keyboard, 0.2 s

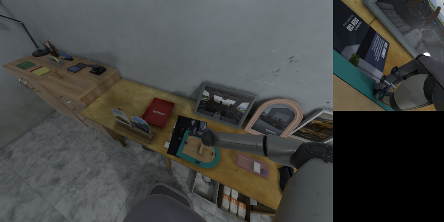R 237 644 304, 0 100 1, 58 -1 82, 0, tips 11 33 104, 19 42 105, 6 44 104, -8 36 46. Base. Head 25 51. Camera 674, 0 78 62, 100 0 0

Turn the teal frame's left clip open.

-
